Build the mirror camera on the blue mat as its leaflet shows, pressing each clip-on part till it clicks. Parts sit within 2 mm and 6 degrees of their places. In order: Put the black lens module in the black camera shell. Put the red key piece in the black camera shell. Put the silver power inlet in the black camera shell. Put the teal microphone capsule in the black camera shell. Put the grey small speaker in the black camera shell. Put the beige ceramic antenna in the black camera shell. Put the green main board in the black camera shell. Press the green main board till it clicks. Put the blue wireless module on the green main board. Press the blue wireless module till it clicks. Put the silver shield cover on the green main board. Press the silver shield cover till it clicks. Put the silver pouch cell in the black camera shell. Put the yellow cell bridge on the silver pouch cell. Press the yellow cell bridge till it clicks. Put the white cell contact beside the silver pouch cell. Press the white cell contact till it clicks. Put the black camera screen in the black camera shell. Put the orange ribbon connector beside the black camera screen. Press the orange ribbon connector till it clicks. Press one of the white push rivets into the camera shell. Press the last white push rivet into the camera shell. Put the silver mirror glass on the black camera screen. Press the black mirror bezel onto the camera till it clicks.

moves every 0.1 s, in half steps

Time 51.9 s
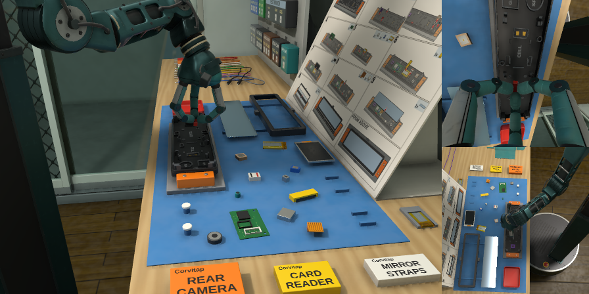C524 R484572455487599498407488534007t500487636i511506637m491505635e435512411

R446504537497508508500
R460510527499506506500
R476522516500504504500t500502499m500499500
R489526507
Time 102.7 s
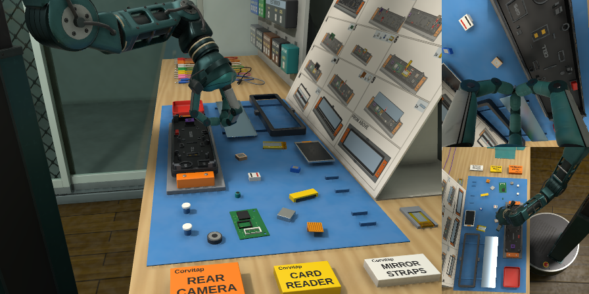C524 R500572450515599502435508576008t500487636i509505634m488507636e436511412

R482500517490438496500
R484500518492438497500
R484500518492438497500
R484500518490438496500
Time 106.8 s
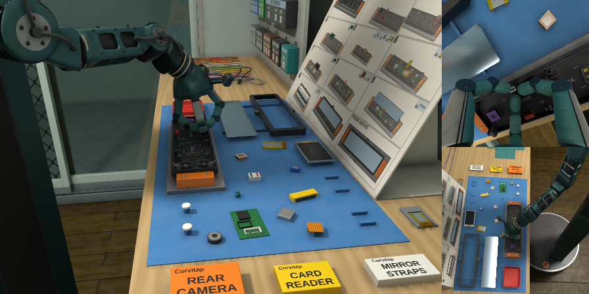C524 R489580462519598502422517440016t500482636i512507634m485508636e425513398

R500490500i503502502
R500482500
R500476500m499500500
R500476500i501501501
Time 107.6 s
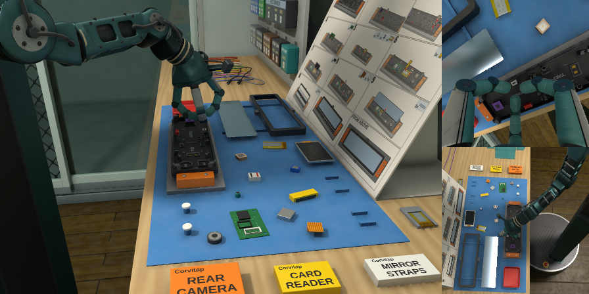C524 R489573462519598503422517440019t500482636i515509636m485509636e424513397

hold
hold
R501500494500506500500t500501500i499499499m502499499
R505500484502512501500t500503499i497498498m504498498
R508500472503520502500t500501500i499499500m501499500
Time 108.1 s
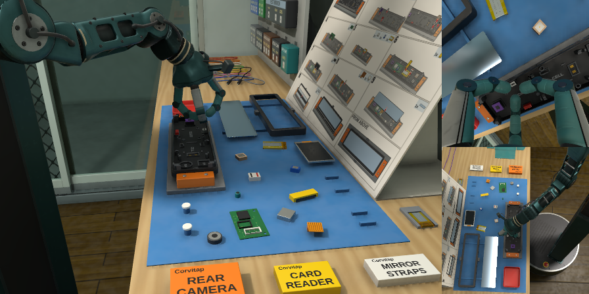C524 R489573461519598502420517443018t500482636i515508636m485508636e424513397

R511500460504530505500i500500501m499500501
R515500446506540506500
R520500434507548507500
R521500428507554507500
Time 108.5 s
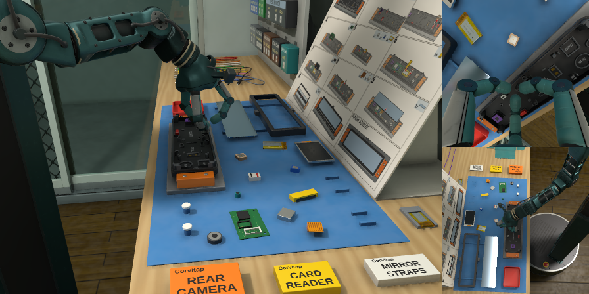C524 R492573449515599502406515470016t500483636i514508636m486508636e422513395

R522502424506558506500
R524502420505560508500
R524500420505560508500
R523500422503560507500
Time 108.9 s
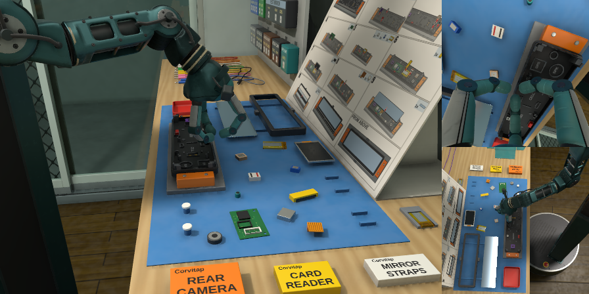C524 R497573432510599502402509515016t500483636i514508636m486508637e420513395

R523500422503560507500
R524502423502560508500
R523502425500558507500
R520500430499552506500
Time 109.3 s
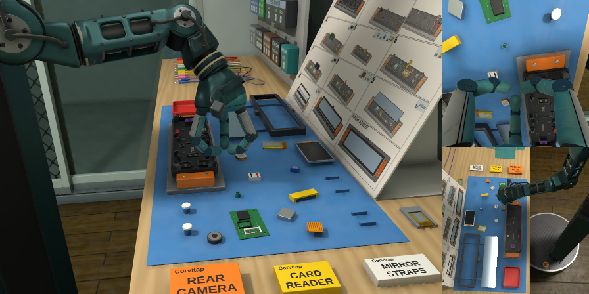C524 R502574415505600502418503557016t500483636i514508636m486508637e424513398

R518500438499546506500
R516502448499540506500
R513506456498534503500
R511514467498526503500
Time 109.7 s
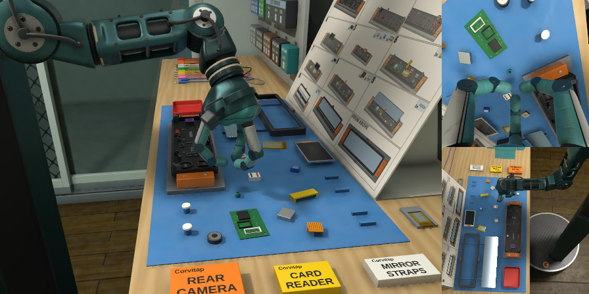C524 R505574403501600501440500580016t500483636i514508636m486508637e430513400

R507522478499516502500
R503520488499510502500
R500514493
hold
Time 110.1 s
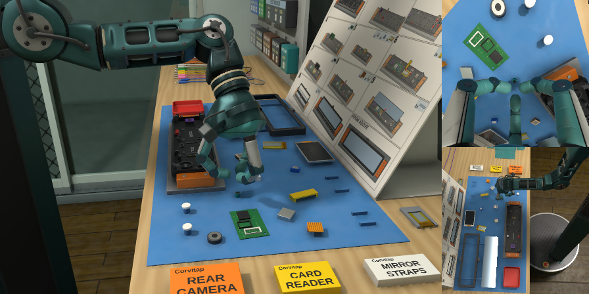C524 R506578399500600500447500585016t500483636i514508636m486508637e433513400

R501502498
hold
hold
R502506504
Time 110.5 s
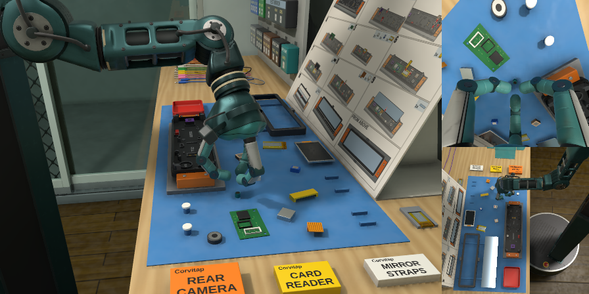C524 R506579399500600500447500585016t500483636i514508636m486508637e433513400

R502514504
R504522505
R504528505501502498500
R502526504
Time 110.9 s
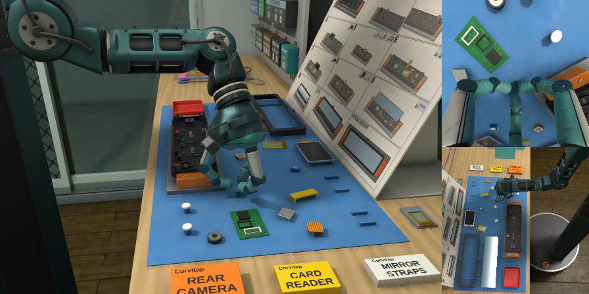C524 R507584400500600500448500585016t500483636i514508636m486508637e434512401

R501522503
R500516500
R500510500
R500504500
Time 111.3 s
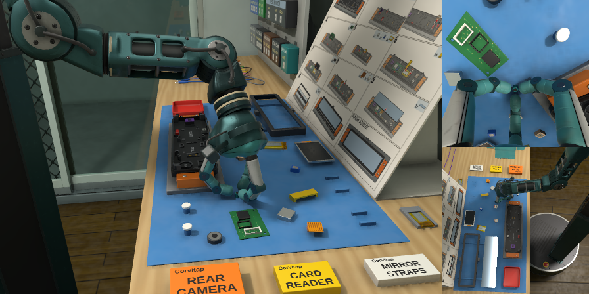C524 R507587401500600500448500585016t500483636i514508636m486508637e435512401

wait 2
Rt500505500i496498500m504497500
hold
Ri496498500m505497500
Rt500504501i496498500m505497500
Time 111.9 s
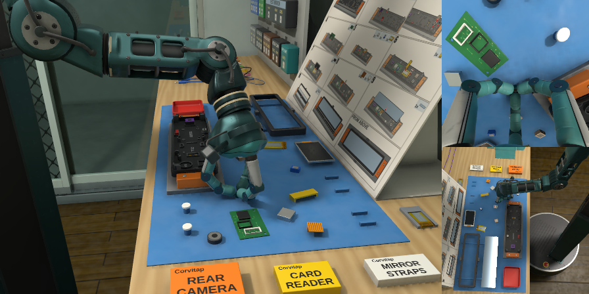C524 R507587401500600500448500585008t500488636i511506636m490506637e435512401

Rt500504501i496498500m505497500
Rt500504500i496498500m505497500
Rt500501498i497499497m503498497
Rt500502497i496498496m504498496
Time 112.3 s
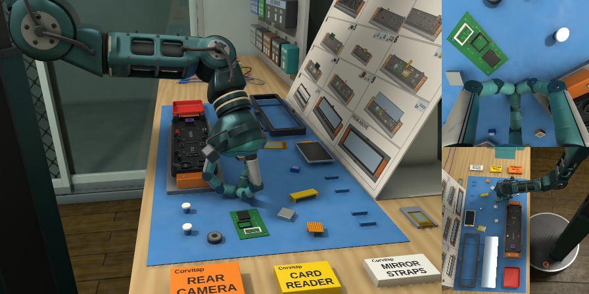C524 R507587401501600500448500585004t500489638i509505638m492505638e435512401

R500500500
R500490500
R500476500
R500462500
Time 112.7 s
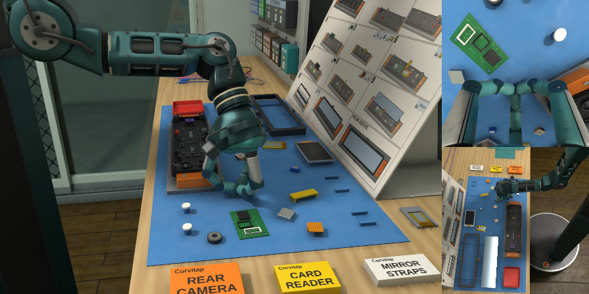C524 R507585401500600500448500585004t500489637i509505637m492505637e434512401

R496450502497500501500
R489440507496502500500
R474450519491510499500
R451474538485520498500
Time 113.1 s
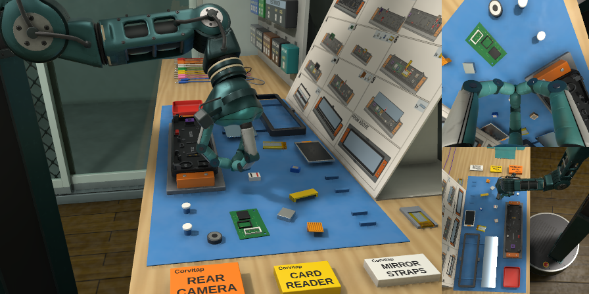C524 R504573403501600497451503587004t500489637i509505637m492505637e431513401

R437494548480524497500
R440500547480522497500
R448502541483520497500
R457508535486516496500
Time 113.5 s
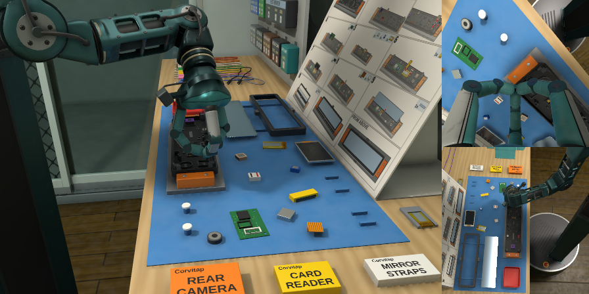C524 R491572412503598482466518592004t500489637i509505637m492505637e429513401

R469514523489512498500
R484522511
R494524506
R499520502
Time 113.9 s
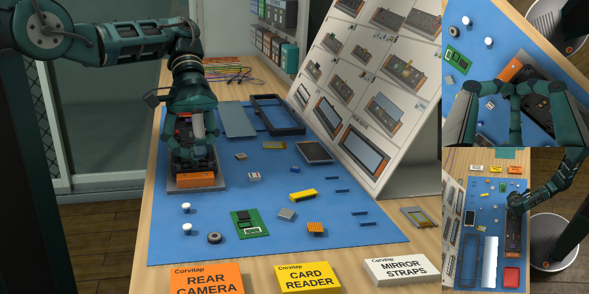C524 R487575415503597477471523593004t500489637i509505637m492505637e430513403

R500510500
hold
R500500500
hold
R500500500500502500500
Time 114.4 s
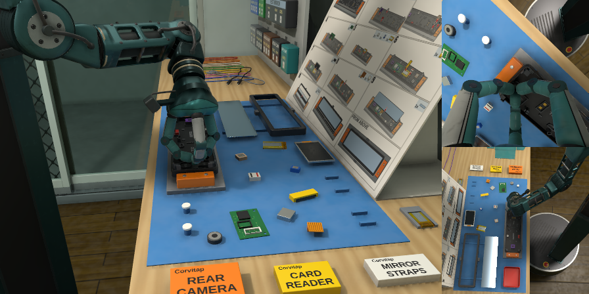C524 R487577415502597478471522593004t500489637i509505637m492505637e431513403

hold
hold
R500506500
R500510500
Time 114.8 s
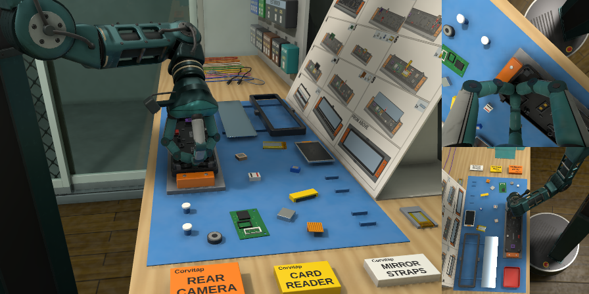C524 R487578415502597477472522593004t500489637i509505637m492505637e431513403

R500512500
R500512500
R500510500
R500506500
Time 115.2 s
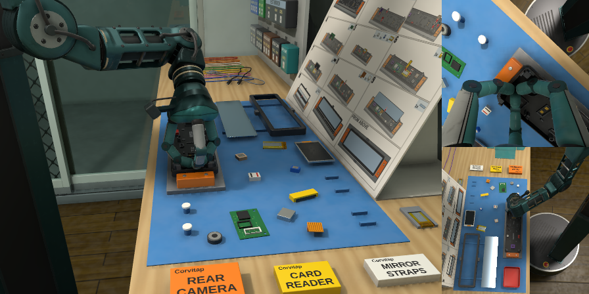C524 R487580415502597477472522593004t500489636i509505637m492505637e431513404

R499504502
R499502502
hold
hold
Rt500501499i498499498m502499498
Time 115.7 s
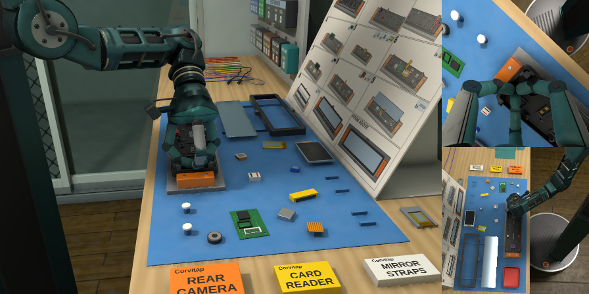C524 R487581416502597477472522593004t500489636i509505637m492505637e431513404

Rt500500501i499500500m501500500
Rt500499500i501501500m499501500
Rt500498500i502501500m498501500
Rt500497500i503502500m497502500
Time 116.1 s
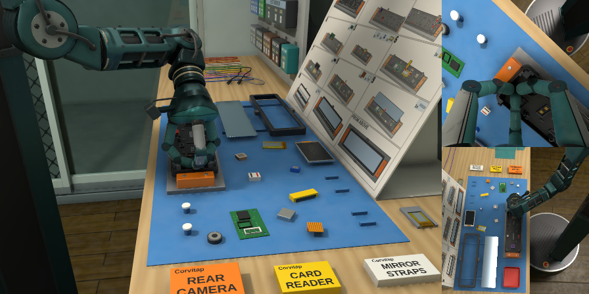C524 R487581416502597477472522593005t500488636i510506637m491505637e431513404

Rt500496500i503502500m497502500
Rt500495500i503502500m497502500
Rt500495500
hold
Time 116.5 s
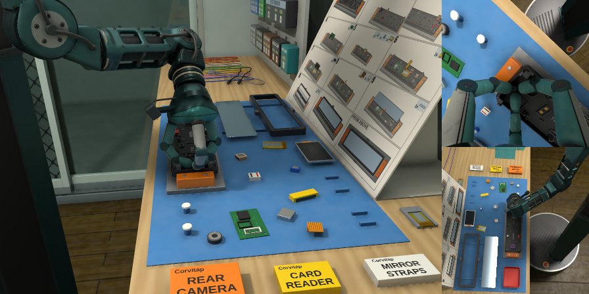C524 R487581416502597477472522593015t500483636i513508637m487507637e431513404

Rt500501500m498501500
hold
hold
R500496500
R500492500
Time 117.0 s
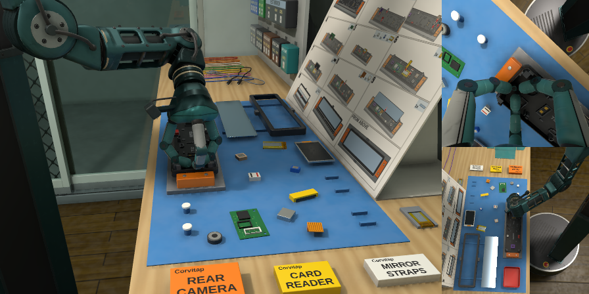C524 R487580416502597477472522593016t500484636i514508637m486508637e431513404

R500486500
R500480500
R500476500
R500476500
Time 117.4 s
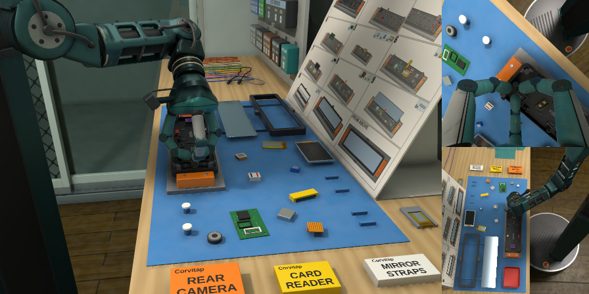C524 R487576416502597478472522593016t500484636i514508637m486508637e431513403

R500480500
R500488500
R500494500
hold
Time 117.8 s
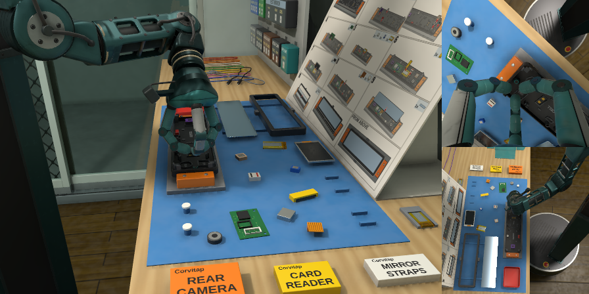C524 R487573416502597478472522593016t500484636i514508637m486508637e430513403

hold
hold
R501500491501504498500t500494501i505503500m495503500
R503498480502510497500i506503500
R507498467505518496500
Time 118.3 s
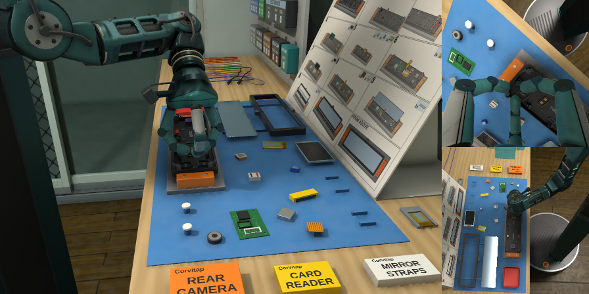C524 R487573414503598478475522594024t500479637i517510637m482510637e430513402

R512500451508526495500t500498500
R515502434510536495500
R516502421511544493500
R518506410511550493500
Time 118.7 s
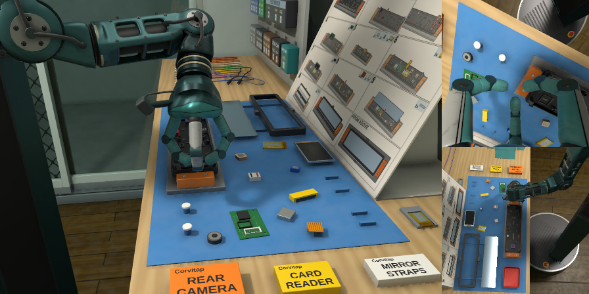C524 R490573400502599485502515599028t500478637i520511637m481511637e429513400

R519512408512550496500
R518514415511546497500
R517512423509542496500
R514512433508538498500
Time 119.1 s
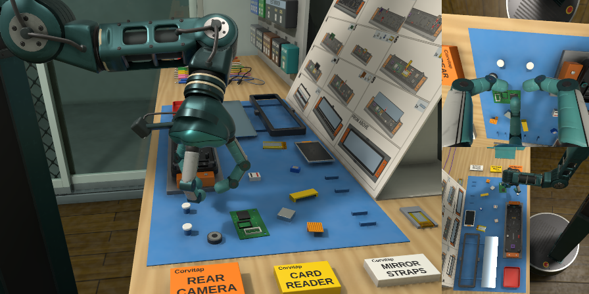C524 R494576381501600495537505593028t500478637i520511637m481511637e434513399

R512510444506532499500
R511508455504524500500
R508506465503518502500
R505506477502514501500
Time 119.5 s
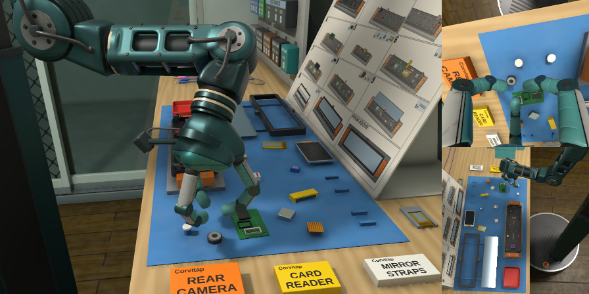C524 R496578372500600499553501585028t500478637i520511637m481511637e441512396

R503506488500508500500
R501502494500504500500
hold
hold
